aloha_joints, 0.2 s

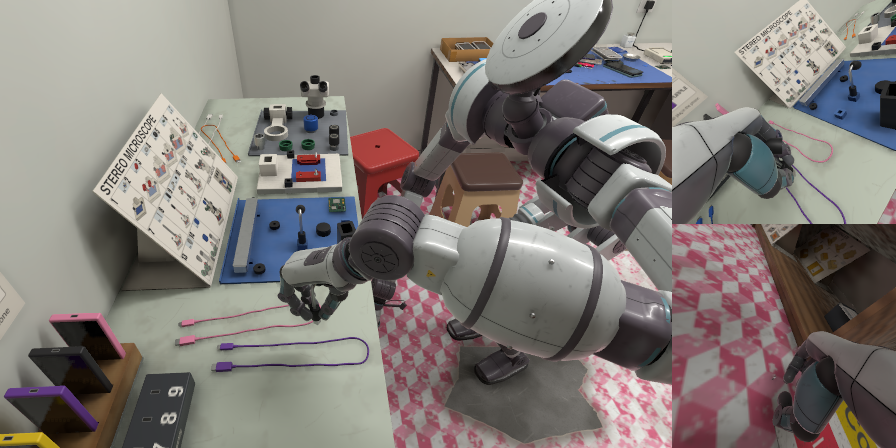R joints 43 33 -59 76 -4 -20 34, 468 -160 40, -1 -9 -100, 81 59 -6, 6, tips 24 39 133, 26 77 135, 9 54 93. L joints 152 64 -99 106 99 -60 3, 777 270 913, 0 0 -100, -78 63 0, 5, tips 22 -44 153, 33 -68 154, 9 -70 153. Torso joints 190. Base. Camera 882 694 1478, -24 -72 -65, -95 32 -1
[2.652, 1.114, -1.734, 1.846, 1.735, -1.042, 0.060, 0.04, 0.022, -0.044, 0.153, 0.033, -0.068, 0.154, 0.009, -0.070, 0.153, 0.759, 0.577, -1.035, 1.319, -0.071, -0.344, 0.591, 0.05, 0.024, 0.039, 0.133, 0.026, 0.077, 0.135, 0.009, 0.054, 0.093, 0.190, 0.000, 0.000, 0.000]

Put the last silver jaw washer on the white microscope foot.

[2.652, 1.114, -1.734, 1.846, 1.736, -1.042, 0.060, 0.00, 0.024, -0.067, 0.144, 0.030, -0.055, 0.148, 0.008, -0.058, 0.146, 0.814, 0.563, -1.076, 1.232, 0.002, -0.223, 0.593, 0.05, 0.024, 0.039, 0.133, 0.027, 0.076, 0.135, 0.009, 0.054, 0.092, 0.190, 0.000, 0.000, 0.000]
